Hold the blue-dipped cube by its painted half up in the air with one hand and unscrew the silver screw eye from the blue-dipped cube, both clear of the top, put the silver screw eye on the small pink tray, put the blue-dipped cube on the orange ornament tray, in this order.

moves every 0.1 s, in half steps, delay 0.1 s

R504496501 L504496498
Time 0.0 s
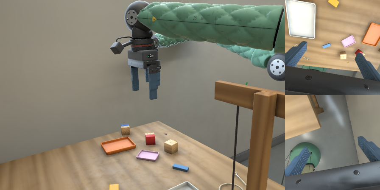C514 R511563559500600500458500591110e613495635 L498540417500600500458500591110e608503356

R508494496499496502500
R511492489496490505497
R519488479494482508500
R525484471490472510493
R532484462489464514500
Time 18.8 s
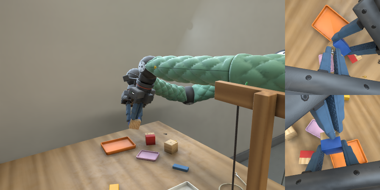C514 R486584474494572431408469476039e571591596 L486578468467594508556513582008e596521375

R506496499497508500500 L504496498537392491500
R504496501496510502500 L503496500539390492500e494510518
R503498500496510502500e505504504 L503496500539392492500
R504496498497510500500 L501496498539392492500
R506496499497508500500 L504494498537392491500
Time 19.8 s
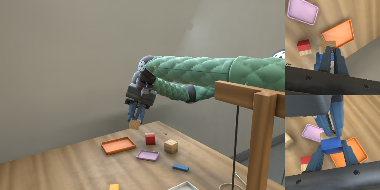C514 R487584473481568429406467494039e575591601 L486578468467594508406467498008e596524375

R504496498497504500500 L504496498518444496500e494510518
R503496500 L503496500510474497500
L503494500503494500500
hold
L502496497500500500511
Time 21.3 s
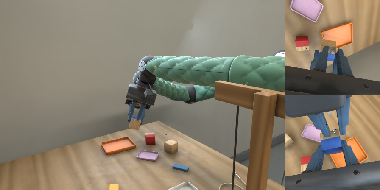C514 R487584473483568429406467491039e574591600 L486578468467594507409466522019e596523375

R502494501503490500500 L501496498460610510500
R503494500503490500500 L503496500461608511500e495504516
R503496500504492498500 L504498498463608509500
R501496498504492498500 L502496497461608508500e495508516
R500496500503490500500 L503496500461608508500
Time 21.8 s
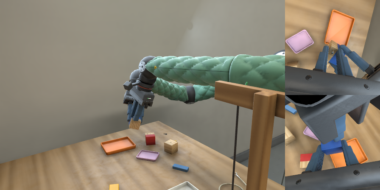C514 R487584474489570430407469483039e572590598 L486578468467594508475483595019e596522375

R499494502503490500500 L503496500463608509500e494504518
R500494500504492501500 L503496500461612511500
R501494498504492501500 L503494500461610511500
R503496500503490500500 L504496498461608508500e493510520
R502496501503490500500 L504496498461606508500
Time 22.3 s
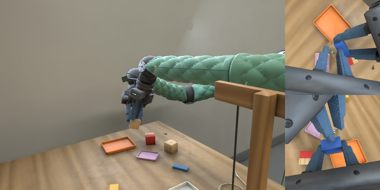C514 R486584474495572431408469474039e570590595 L486578468466594508567518572019e596521375

R500494500503492500500 L503496500461606511500e494506518
R501494498503492500500 L503498500463608509500
R501496498504490498500 L503496500460610510500e494510518
R500496500504490498500 L503496500461608508500
R500494500503492500500 L503496500461608511500e492512517
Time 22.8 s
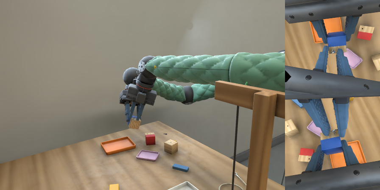C514 R486584474502574433411472466039e568589592 L486578468467594507591534478019e596520375

R502494501503492500500 L504498498463608509500
R503496500504492501500 L504496498463608509500e493510515
R501496498504490501500 L504496498460610510500
R501494498503490500500 L503496500460610510500e494510518
R501494498503492500500 L503498500463608509500
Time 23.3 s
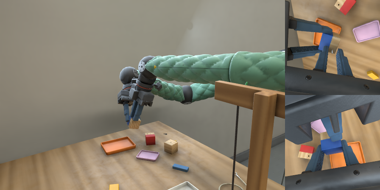C514 R485584474507576436413473458039e566588590 L486578468467594508534520408019e596519375

R500496500503492500500 L503496500463608509500e495508516
R500496500503492500500 L504496498465600509500
R502496501503492500500 L503494500468586508500
L503496500478560506481
R501494498 L503496500490530503500
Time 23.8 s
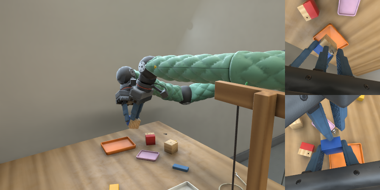C514 R485583474512578438417474451039e564587587 L486578468466594507443486419019e596519375

hold
hold
R503496500500498500500
hold
R503496500500500500500 L503496500504488498500
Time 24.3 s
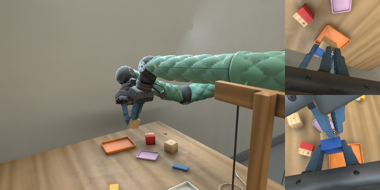C514 R484583474513578439417474450039e564587587 L486578468466594508437484424008e597519375

R504496498500504500500 L504496498512462497500e494508518
R506496499497506500500 L504496498524434495500
R506496499496508502500 L503496500533410493500e493514515
R504496501496508502500 L503496500536398492500
R504496501497508500500 L503496500537390491500e494512518
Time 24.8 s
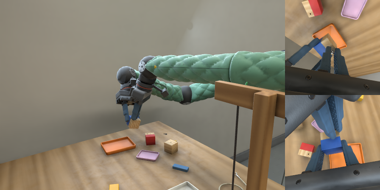C514 R485583474510577437415474454039e565588588 L486578468467594508474499404008e597519375

R506498499497508500500 L503498500539390492500
R504496498497510500500 L502496497539390492500e493514515
R506496499497510500500 L502496497539390492500
R506496499496508502500 L502496497537392491500e492518517
R504496501496508502500 L503496500537392491500
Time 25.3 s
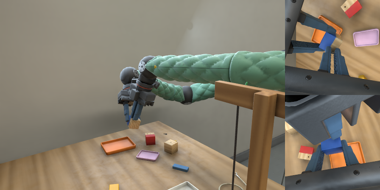C514 R485584474504575434412472462039e567589591 L486578468467594508565529430008e597520375

R504496501497508500500 L501496498539390492500e492514517
R504496501497510500500 L501496498539392492500
R504494498497510500500 L502494497539390492500e493514515
R506496499497508500500 L504496498537392491500
R504496501496508502500 L504496498537390491500e494512518
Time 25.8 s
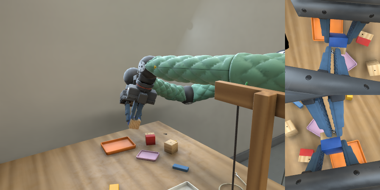C514 R486584474498573432409470471039e570590595 L486578468466594508589529535008e596521375

R504498501496510502500 L504498498539390492500
R503496500497510500500 L502496497539390492500e492512517
R504494498497510500500 L502496497537392491500
R503494500497510500500 L504494498539388489500e493514520
R504496501496510502500 L503496500540388490500
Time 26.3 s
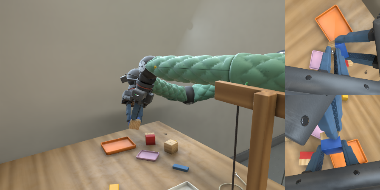C514 R486584473492571430407469479039e572591597 L486578468467594508518498598008e596521375

R504496501496508502500 L503496500539392492500e495514514
R504496498497508500500 L504496498536394492500
R504496498497508500500 L504496498537392491500
R506498499497510500500 L503498500540388490500e492522517
R503498500497510500500 L503498500539390492500
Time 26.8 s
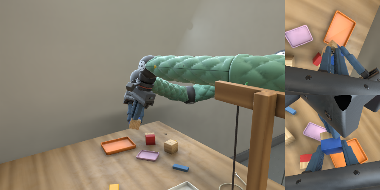C514 R487584473486569429406468487039e573591599 L486578468467594508436472571008e596522375

R504494498496510502500 L503494500539390492500e493514515
R504496498496508502500 L504496498536398492500
R504496498499508502500 L504496498532410494500e493514515
R504498498500506500500 L503498500524432495500
L503496500512464497500
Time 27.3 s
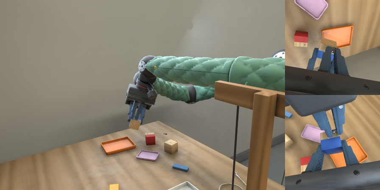C514 R487584473480567429406467495039e575591601 L486578468466594508407468480008e596524374

hold
L503496500
hold
L503496500500500500511
hold
R503496500
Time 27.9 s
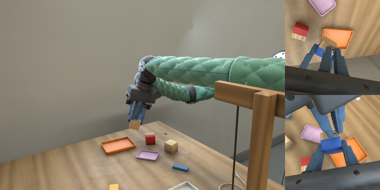C514 R487584473479567429406467497039e576592601 L486578468467594507411471464019e596524375

hold
L504496498499508502500
R503496500500498500500 L504496498489532504500
R503494500500494500500 L501496498478560506500e494508518
R502494501503492500500 L503496500470586507500
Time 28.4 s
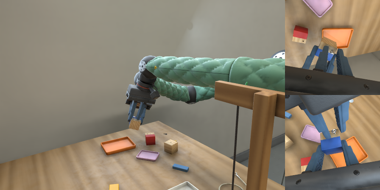C514 R487584473480567429406467495039e575592601 L486578468466594508406467486019e596524375

R502494501503492500500 L503496500464602508500e493506520
R501496498503490500500 L504498498461608508500
R501496498503490500500 L503496500460610510500e495500519
R501496498503490500500 L503496500460612510500
R501494498504492501500 L503494500463608509500
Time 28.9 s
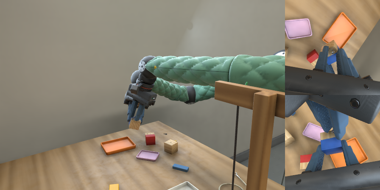C514 R487584474486569429406468487039e574591600 L486578468467594507434471570019e596522375

R502494501504492501500 L503496500463608509500e492512517
R502496501504492498500 L502498497463608509500
R502496501504490498500 L503496500460610510500e494506518
R500494500503490500500 L503498500460608510500
R500494500503492500500 L503496500463608509500e494506518
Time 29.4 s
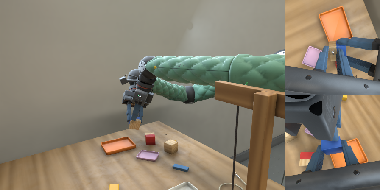C514 R486584474493572431408469477039e571590597 L486578468466594507535505594019e596521375

R500496500503492500500 L504496498461610508500
R501496498503490500500 L504494498460608510500e494508518
R501494498503490500500 L503496500460610510500
R501494498503492500500 L503496500461610511500e492510517
R500494500504492501500 L503496500463608509500
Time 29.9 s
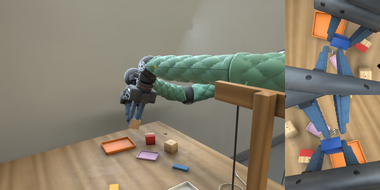C514 R486584474499573432410470469039e569589594 L486578468467594508593532518019e596520375

R502496501504490501500 L504494498460610510500e494506518
R503496500504490498500 L504498498460610510500
R500494500504492498500 L503496500460610510500e494510518
R500494500503492500500 L503498500461608508500
R501496498503490500500 L503496500461610508500e494512518
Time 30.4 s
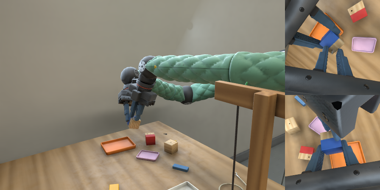C514 R485583474504576435412472462039e567589592 L486578468467594507566529431019e596520375

R503496500503490500500 L504498498463608509500
R501494498503490500500 L504496498463608509500e495512514
R500494500503492500500 L504496498463608509500
R501496498504492501500 L503494500461608511500e494506518
R502496501504492501500 L503498500468592508500
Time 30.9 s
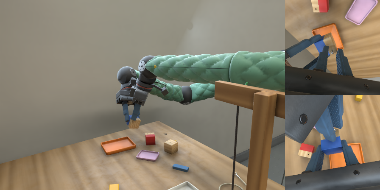C514 R485583474511577437416474453039e565588588 L486578468467594508467496406019e597519375

R500494500503494500500 L503496500474574505481
R500494500 L503496500485542503500
hold
hold
L503494500503496500500
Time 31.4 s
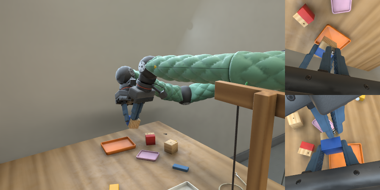C514 R484583474512578439417475451039e564588587 L486578468467594508437484424008e597519375

R504496498500502500500 L503494500510474497500e494508518
R504496498500504500500 L503496500520444497500
R506496499497506500500 L503496500529416495500
R506496499496508502500 L503496500536400492500e493516515
R504498498496508502500 L501496498537394491500
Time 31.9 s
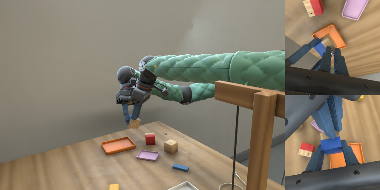C514 R485583474510577437415474454039e564588588 L487578468467594508476500403008e597519375

R506496499497508500500 L501496498539390492500
R506498499497508500500 L502496497539390492500e492518514
R506498499497510500500 L502496497539390492500
R506496499497510500500 L502496497537390491500e494510518
R506498499497508500500 L502496497537390491500
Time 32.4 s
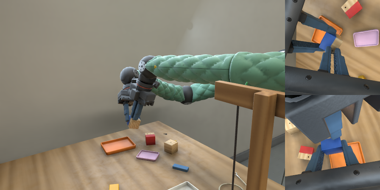C514 R485584474504575434411472463039e567589592 L487578468467594508573531439008e596520375

R504496501496508502500 L502494497537390491500e495510516
R504496501497508500500 L501496498539390492500
R504496501499510502500 L502496497537392491500e492516517
R504496501499510502500 L502496497537392491500
R504496501496510502500 L504496498539390492500e492514517
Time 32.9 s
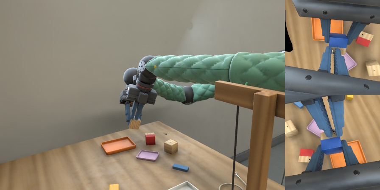C514 R486584474498574432409470470039e569590594 L486578468467594508591530528008e596520375

R504496501496508502500 L504496498537392491500
R503496500497508500500 L504496498537390491500e494512518
R503496500497510500500e505502504 L502496497537390491500
R503496500496510502500 L504494498539390492500
R504494501496510502500 L504494498539390492500
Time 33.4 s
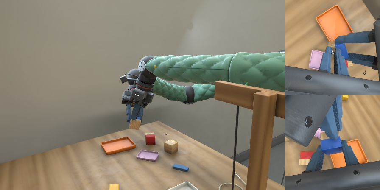C514 R486584474492572431407469478039e571590596 L486578468467594508526501597008e596520375

R503496500497510500500 L504496498539390492500e493516515
R503496500497510500500 L503496500540390490500
R503496500497510500500 L503496500539392492500e493516515
R503496500497510500500 L503496500539392492500
R504496498496508502500 L504496498539390492500e493514515
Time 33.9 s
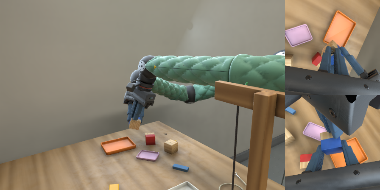C514 R487584474485569429406468488039e574590600 L486577468467594508427469562008e596522375

R504498498496508502500 L506498499539390492500
R504496498497510500500 L503496500537394491500e495514516
R504496498497510500500 L503496500535404491500
R504496498497506500500 L503496500528422494500
L503496500517448498500
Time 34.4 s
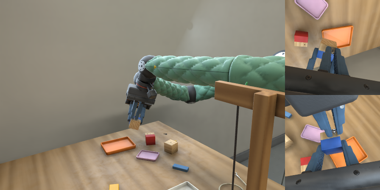C514 R487584473479567429406467496039e575591602 L486578468467594508408470473008e596523375

L503496500
hold
L503496500502500501500
hold
L503496500500500500511
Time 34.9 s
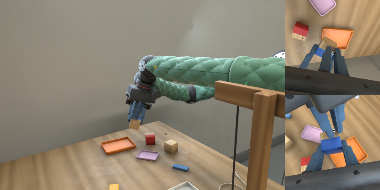C514 R487584473479567429406467496039e576591602 L487578468467594508411471464008e596524374

hold
hold
hold
L504496498500502500500
L504496498493522502500
R503496500502496501500 L503496500484550505500e495504516
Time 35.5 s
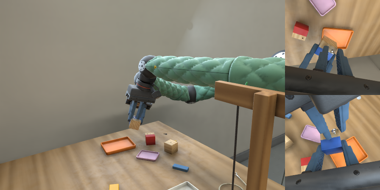C514 R487584473480567429406467496039e576591602 L487578468467594507411472464019e596524375

R503496500503494500500 L503496500472576506500
R502494501503492500500 L501496498465596509500
R500494500503492500500 L503496500463606509500e493510515
R501496498503490500500 L504496498463608509500
R501494498503490500500 L504494498460610510500e494502518
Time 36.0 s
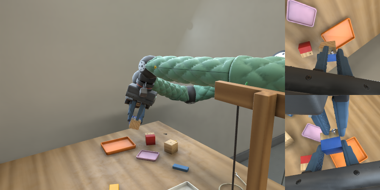C514 R487584474484569429406468490039e574590600 L486577468467594508418467546019e596522375

R503496500503492500500 L504500498460608510500
R500494500503492500500 L503496500460610510500e493508520
R500496500503490500500 L503496500461608508500
R500494500503490500500 L503494500461610508500e494508518
R502494501506492499500 L503496500463608509500
